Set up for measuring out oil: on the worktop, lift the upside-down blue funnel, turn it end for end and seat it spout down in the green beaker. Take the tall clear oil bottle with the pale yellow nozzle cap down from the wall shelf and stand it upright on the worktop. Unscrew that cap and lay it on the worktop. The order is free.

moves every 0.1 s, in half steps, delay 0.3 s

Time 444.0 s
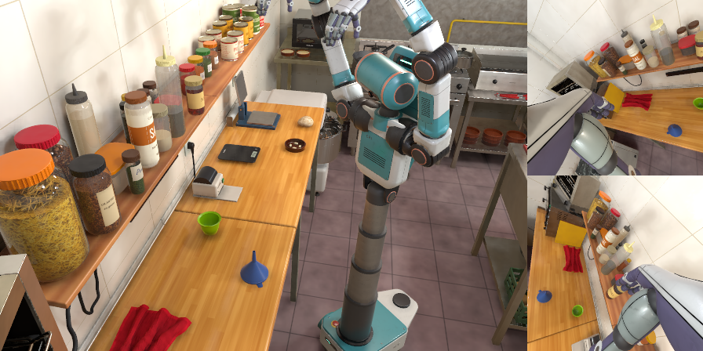C535 R512598647500600500416500446093t515490622i521603619m504605623r487605619l472601598e562621687 L558598570500600500584500554093t515510622i521397619m504395623r487394619l472399598e625613556

hold
R502504501 L502504501e500506500
R500518500e498520499 L500518500e500520500
R500536500e497536503 L500536500e501534498
R500546500e496546507 L500548500e504542493
R500550500e497548511 L500550500e505542489
R502546501e498544508 L502544501e502540492
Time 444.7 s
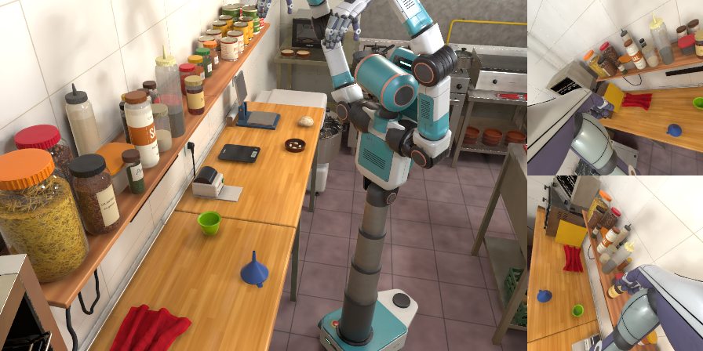C535 R512603647500600500416500446093t515490622i521603619m504605623r487605619l472601598e562625688 L558603570500600500584500554093t515510622i521397619m504395623r487394619l472399598e625617556

R502534501e499538496 L502536501e497540503
R502520501e499528481 L502522501e493536517
hold
hold
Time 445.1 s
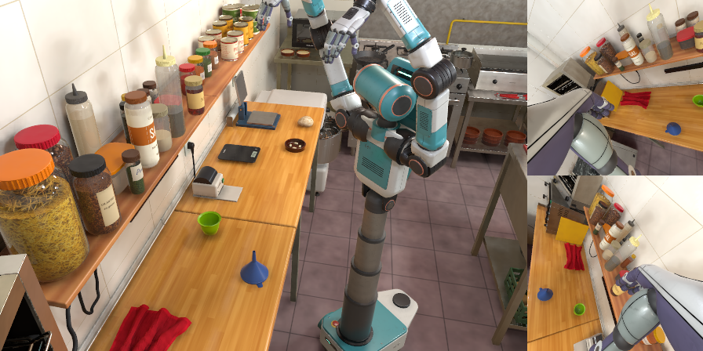C535 R512613647500600500416500446093t515490622i521603619m504605623r487605619l472601598e561635689 L558613570500600500584500554093t515510622i521397619m504395623r487394619l472399598e625626554

L502498501
hold
hold
R481516486497508497500
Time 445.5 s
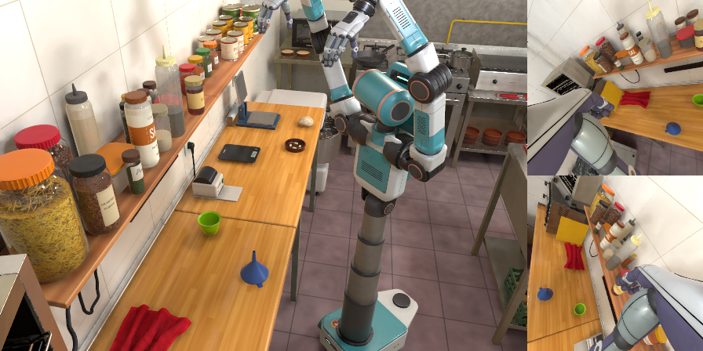C535 R512614647500600500416500446093t515490622i521603619m504605623r487605619l472601598e561636687 L558614570500600500584500554093t515510622i521397619m504395623r487394619l472399598e625628556

R461530471491516495500
R438540463485522493500
R427544459481526492500
R427542459478528491500
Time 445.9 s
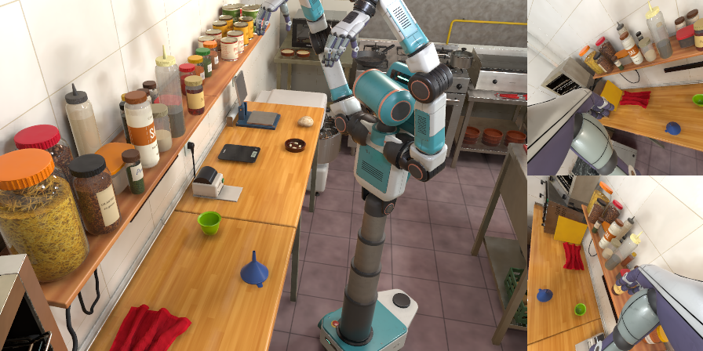C535 R508617644502600497413500451093t515490622i521603619m504605623r487605619l472601598e559637688 L558614570500600500584500554093t515510622i521397619m504395623r487394619l472399598e625628556

R432536463476526491500
R436530468473524492500
R437526473471522493500
R440522478470522495500
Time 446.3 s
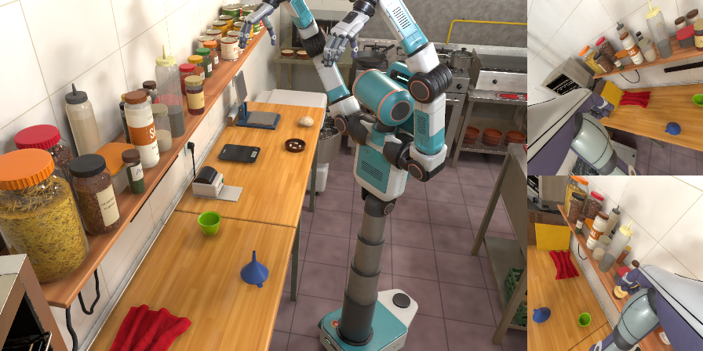C535 R492626634507598480405500469093t515490622i521603619m504605623r487605619l472601598e552641688 L558614570500600500584500554093t515510622i521397619m504395623r487394619l472399598e625628556

R441520480470522495500
R447516482470520497500
R449516482468518496500
R448514486467518498500
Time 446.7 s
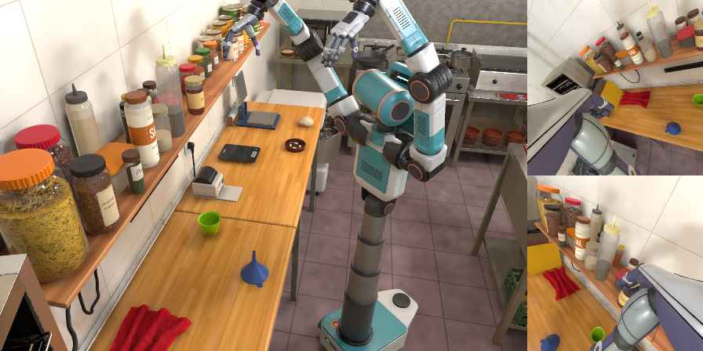C535 R479631628506591458401500486093t515490622i521603619m504605623r487605619l472601598e546645689 L558614570500600500584500554093t515510622i521397619m504395623r487394619l472399598e625628556

R447512488466518500500
R452508487466518500500
R453508488468518501500
R455506489468516503500
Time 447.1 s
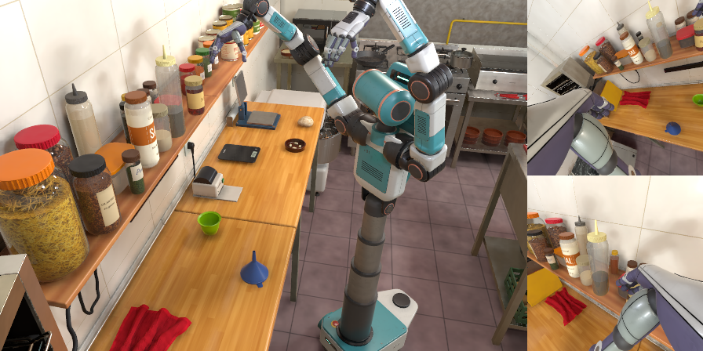C535 R466634623500577436400500500093t515490622i521603619m504605623r487605619l472601598e542650693 L558614570500600500584500554093t515510622i521397619m504395623r487394619l472399598e625628556

R454506486465516504500
R455506489465516506500
R457504491467514507500 L500500500
R456504493467514507500
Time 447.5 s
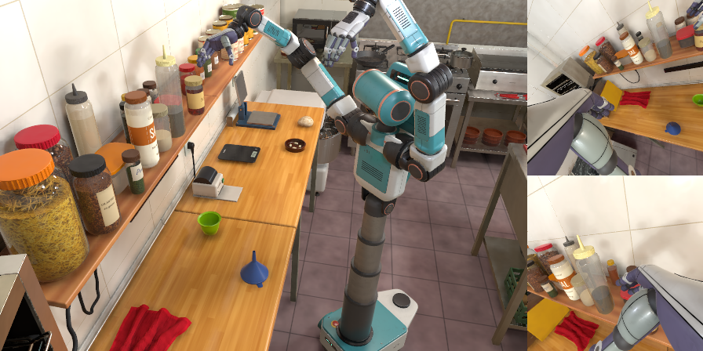C535 R456635620490559420401500512093t515490622i521603619m504605623r487605619l472601598e539655696 L558614570500600500584500554093t515510622i521397619m504395623r487394619l472399598e624628556

R459502492467516507500
R459502492466514509500
R459500492468514509500
R458500494468514509500
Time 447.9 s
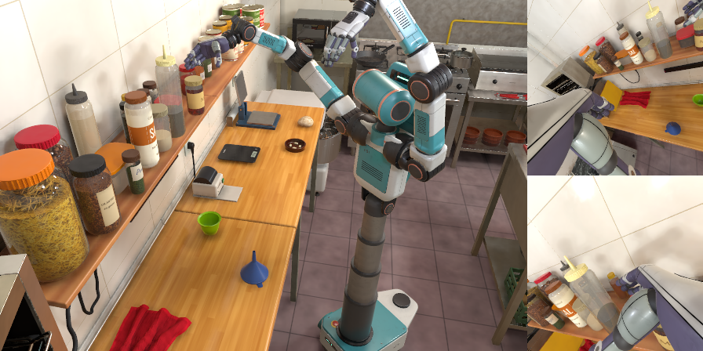C535 R445635618478536409403500524093t515490622i521603619m504605623r487605619l472601598e537659699 L558614570500600500584500554093t515510622i521397619m504395623r487394619l472399598e624628556

R461498492467514511500
R468500495472512510500
R484496499479508508500e504484487
R492496500488504505500
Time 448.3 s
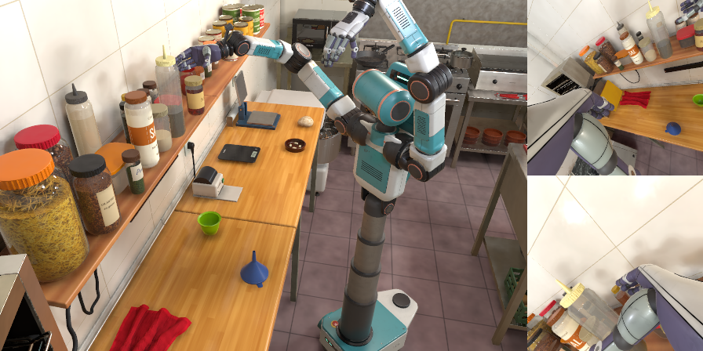C535 R435634616467511406406500533093t515490622i521603619m504605623r487605619l472601598e536659698 L557614570500600500584500554093t515510622i521397619m504395623r487394619l472399598e624628556

R492500498496502501500 L500500500
R495500496 L497500497
R499498498
hold
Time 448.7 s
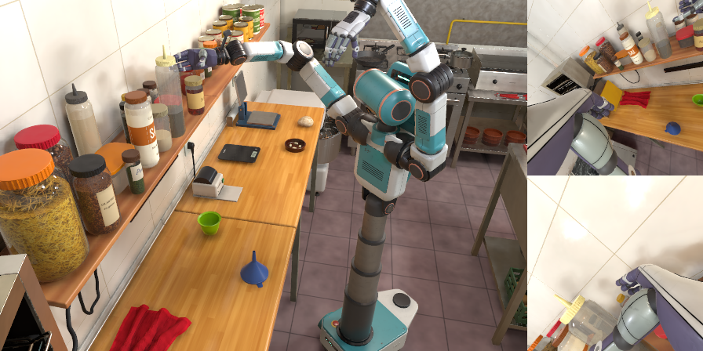C535 R432634616463500407407500537093t515490622i521603619m504605623r487605619l472601598e537657696 L558614570500600500584500554093t515510622i521397619m504395623r487394619l472399598e625628556

hold
R503500503
R501500502
R497502495
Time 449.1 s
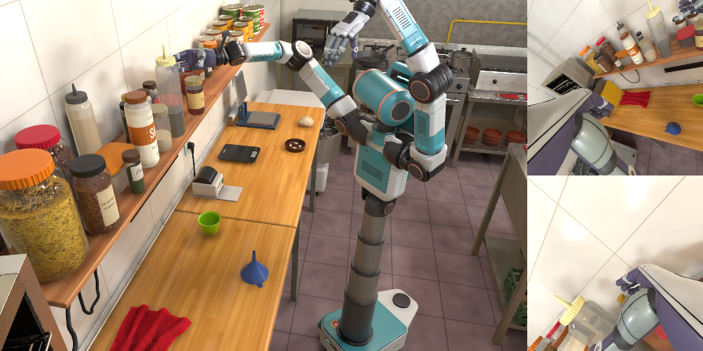C535 R432634615463500407407500537093t515490622i521603619m504605623r487605619l472601598e537656695 L558614570500600500584500554093t515510622i521397619m504395623r487394619l472399598e625628556

R492506479
R486510464e481500471
R480512454e470508468
R478514449e467512465 L498500499
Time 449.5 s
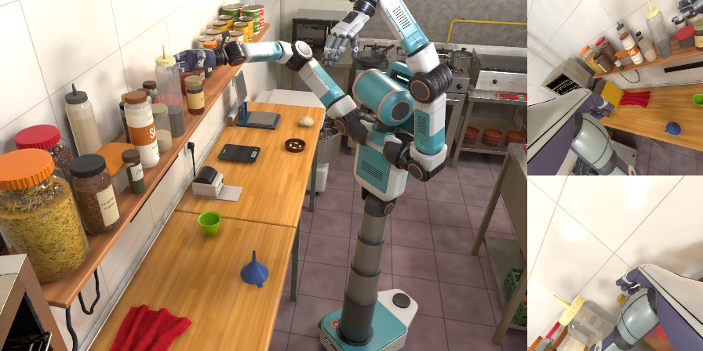C535 R431634613463500407407500537093t515490622i521603619m504605623r487605619l472601598e536656694 L558614570500600500584500554093t515510622i521397619m504395623r487394619l472399598e625628556

R479514452e467514465
R480514454e468518467
R482512457e470518468
R487510461e473516471
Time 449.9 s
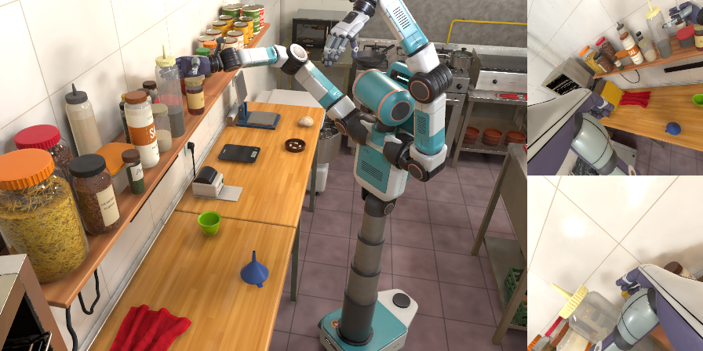C535 R426638603463500407407500537093t515490622i521603619m504605623r487605619l472601598e529658686 L558614570500600500584500554093t515510622i521397619m504395623r487394619l472399598e624628556

R490508470e480514477
R493504483e488508486
Re495504494
R502498501
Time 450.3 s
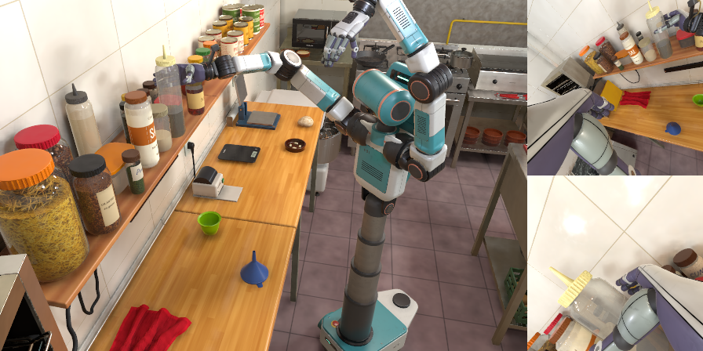C535 R423640595463500407407500537093t515490622i521603619m504605623r487605619l472601598e525661681 L558614570500600500584500554093t515510622i521397619m504395623r487394619l472399598e625628556

hold
hold
hold
hold
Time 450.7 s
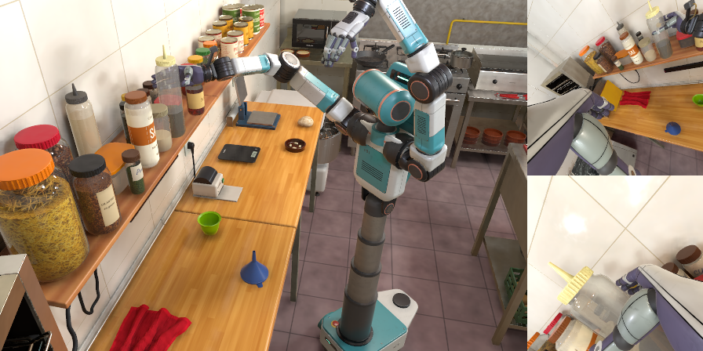C535 R423640593463500407407500537093t515490622i521603619m504605623r487605619l472601598e523662679 L558614570500600500584500554093t515510622i521397619m504395623r487394619l472399598e624628556

R502498501
hold
R502498501
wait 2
R495498488t500502500i500499501m500498500r500498500l500499501
R492500479t500505500i500496501m500495500r500495500l500497502e490504478
R494500484m500495500e488510486
R497500495t500504500i500497501m500495500r500496500l500497502e492510498
Rt500504500m500495500r500496500l500496502e496506501
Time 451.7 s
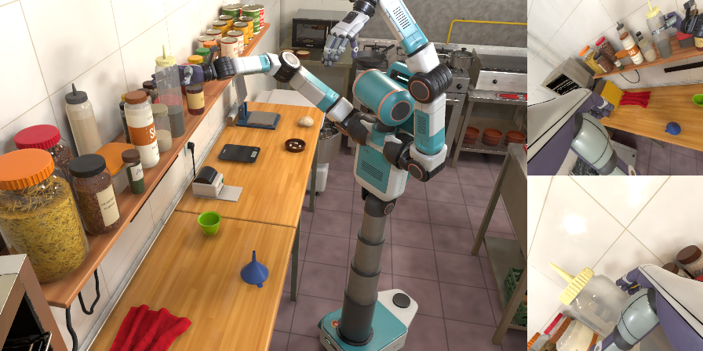C535 R422640592463500407407500537093t515491622i521603619m504604623r488604620l472601599e522662677 L558614570500600500584500554093t515510622i521397619m504395623r487394619l472399598e624628556

Rt500505500m500495500r500495500
Ri500497501m500495500r500496500l500497502
Rt500505500i500496501m500495500r500496500l501497501
Rt500504500i500496501m500495500r500496500l501497501
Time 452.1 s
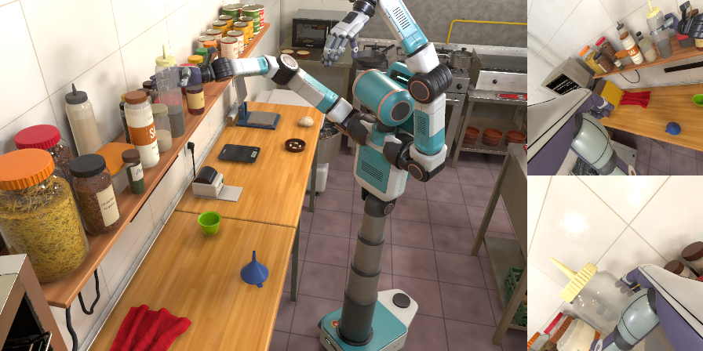C535 R421640591463500407407500537086t515497622i521599620m504597623r488598620l472596601e521664677 L558614570500600500584500554093t515510622i521397619m504395623r487394619l472399598e624628556

Rt500504500i500496501m500495500r500496500
Rt500504500m500495500r500496500l500501500
Ri500497501m500495500r500496500l500501500
Rt500498500i500496501m500495500r500496500
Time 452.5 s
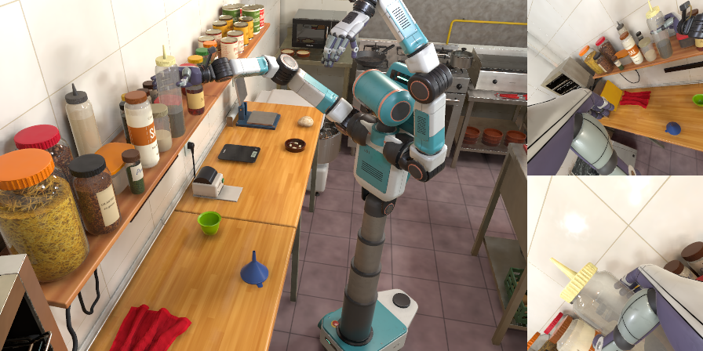C535 R421640590463500407407500537076t515502622i521595622m504591623r488593620l472592603e521664677 L558614570500600500584500554093t515510622i521397619m504395623r487394619l472399598e624628556

Rt500499500i500499500m499500500r500495500l500497501
Rt500514500i500495501m500498500r500497500l500494502
Rt501528497i500489501m500495499l500494502
Rt502536494i499483501m500490499r500497500
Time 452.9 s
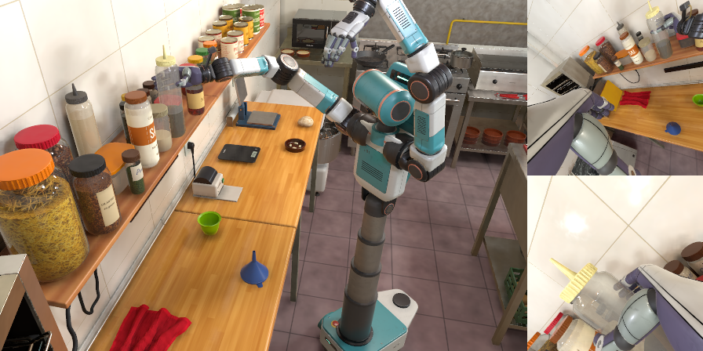C535 R421640591463500407407500537072t515502622i521592622m504586623r488588620l472593603e521664677 L558614570500600500584500554093t515510622i521397619m504395623r487394619l472399598e624628556

Rr500496500
R502498501t502535493i499481501m500487498r500495500l500503499
R499498502i500482501r500495500l500502499
Rr500495500l500502499
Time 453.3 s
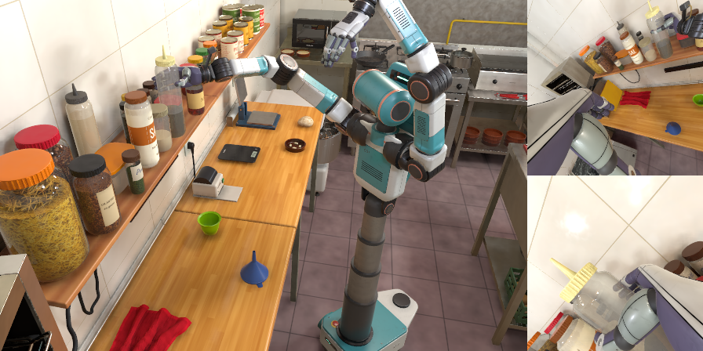C535 R421640590463500407407500537066t515507622i521590623m504586623r488588619l472588605e521664677 L558614570500600500584500554093t515510622i521397619m504395623r487394619l472399598e625628556

R499498504r500495500l500503499
Rm501489499l500505499
hold
hold
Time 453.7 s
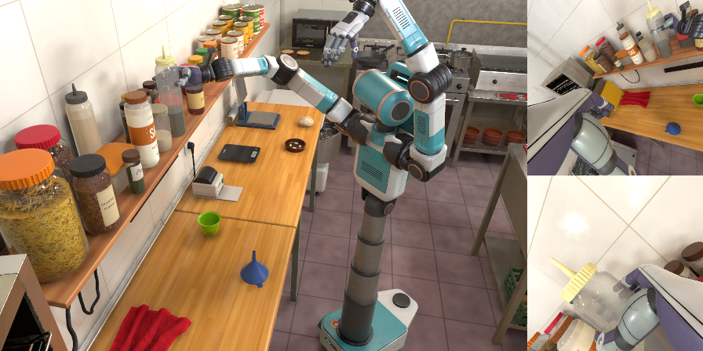C535 R421640590463500407407500537066t516507622i521590623m503585623r487587619l472590604e521664677 L558614570500600500584500554093t515510622i521397619m504395623r487394619l472399598e624628556

R503498497t501535492r501495500l500499500
R503494497 L498506501
R502484499 L485518502500504500500
R515474498l500503499 L472530504500508500500
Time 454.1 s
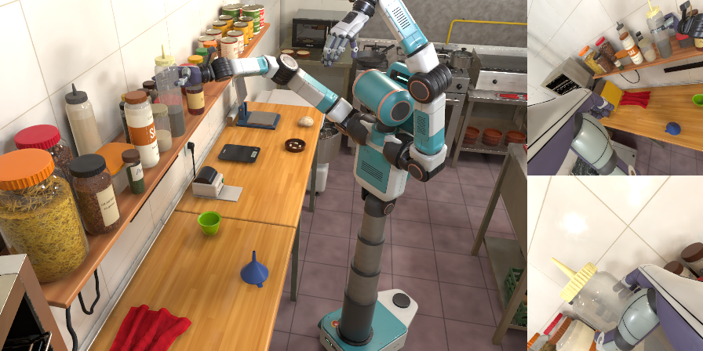C535 R421640591463500407407500537066t516507623i521590623m504585623r487587619l472594602e521664677 L558614570500600500584500554093t515510622i521397619m504395623r487394619l472399598e624628556

R536472492l500505498 L463540505500510500500
R559474491500498500500 L462544507500510500500
R576482492500496500500l500499500 L462546509500512500500
R587492501500490500500 L459548511501512502500
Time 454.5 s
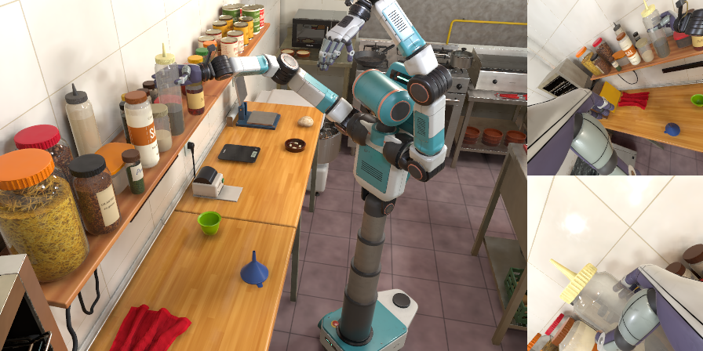C535 R423637590463500407407500537066t514507622i521590623m504585623r488587619l472595602e523662677 L553619571500600500586500551093t515510622i521397619m504395623r487394619l472399598e623630552

R595496518500482500500t503535492l500501500 L462548514501512502500
R598496529500476500500m500488498l500504498 L463548512500512500500
R593500530500472500500 L460550509500512500500
R591504530500468500500t504535492l500499500 L458552506500512500500e485512479
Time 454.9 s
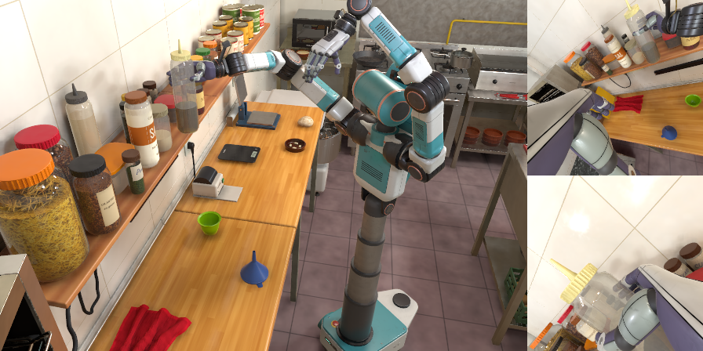C535 R440635590468500405405500532066t514507622i521590623m504585623r488587619l472595601e528662689 L543630573500600500590500543093t515510622i521397619m504395623r487394619l472399598e619633546

R593506530500468500500 L463552506500512500500
R595516533500470500500l500501500 L466552509500514500500
R591534531500470500500 L467552511501514502500
R579554530499472502500 L467552513501514502500
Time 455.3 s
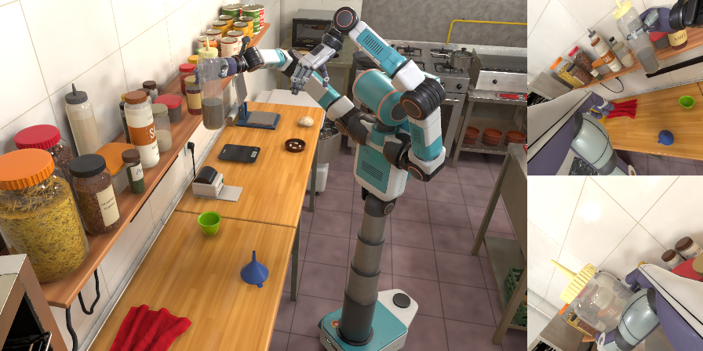C535 R461635596488499401401500512066t514507622i521590623m503585623r488587619l472598600e533669705 L534641575500600500594500534093t515510622i521397619m504395623r487394619l472399598e615635541

R566570524499474502500 L466554510500514500500
R557580519502476501500r500495500l500499501 L467554511500514500500
R553586518502478501500 L469554512500514500500
R552588516500476500500 L472556510500516500500e481520486
